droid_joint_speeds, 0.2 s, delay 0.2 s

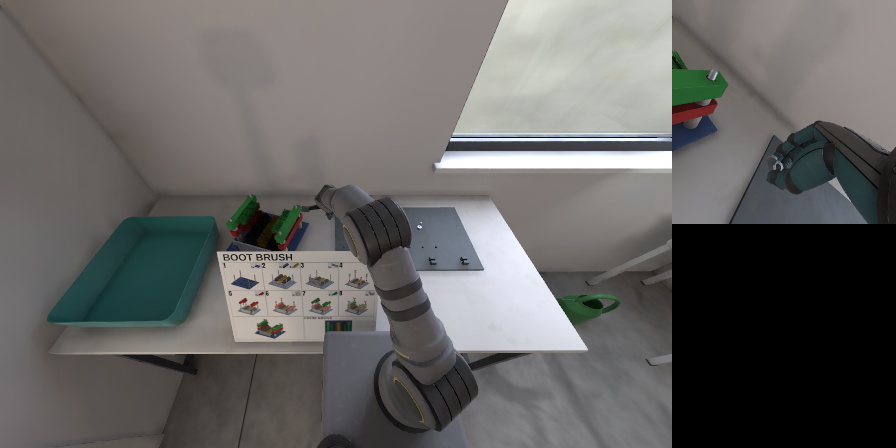R joints -31 42 -11 88 -32 22 59, 591 181 120, 1 0 -100, 99 -12 1, 9, tips 13 28 105, 20 48 105, 5 50 105. Torso joints 580. Base. Head 0 50. Camera 17 159 748, 64 0 -77, 0 -100 0

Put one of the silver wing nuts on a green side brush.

[-0.54, -0.02, -0.03, -0.25, 0.04, 0.63, 0.41, 1.00, 0.000, 0.000, 0.000, 0.000, 0.000, 0.000, 0.000, 0.000, 0.000, 0.000, 0.000, 0.000, 0.00, 0.00, 0.00]
